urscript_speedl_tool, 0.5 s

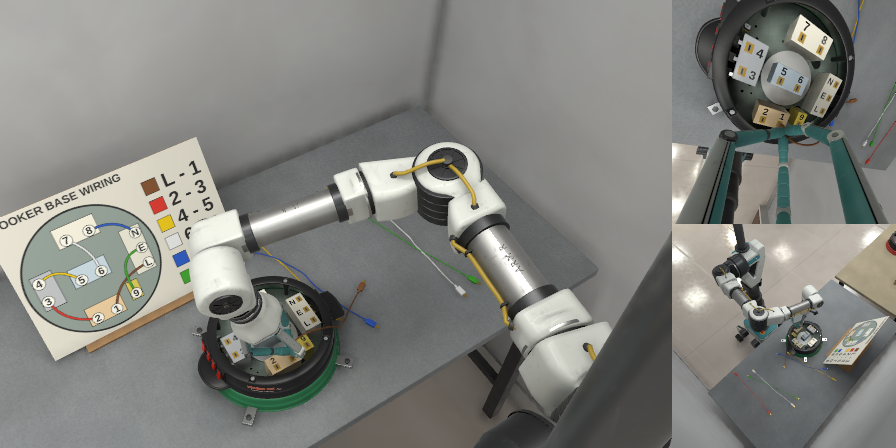R -69 1011 555, 29 94 17, 86 -33 40, 1, tips 0 -5 198, 7 3 199, -7 3 199. Base. Camera 1127, 1 77 64, 100 -1 0

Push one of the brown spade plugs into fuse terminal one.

speedl(in_tool([-0.001, -0.003, 0.008, 0.05, 0.00, -0.05]), a=5)
rq_move(255)
set_thumb([0.000, 0.000, 0.000])
set_index([0.000, 0.000, 0.000])
set_middle([0.000, 0.000, 0.000])
set_base([0.000, 0.000, 0.000])
